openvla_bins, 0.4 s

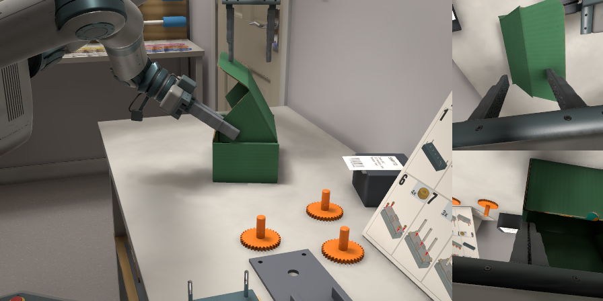R 14 -41 1174, 83 53 17, 4 -36 93, 2. L 55 -219 1240, -1 93 36, -100 -2 2, 75. Base. Camera 501, 1 -93 -36

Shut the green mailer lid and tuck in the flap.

128 128 128 128 128 128 0 119 154 138 128 124 138 124 128 128 128
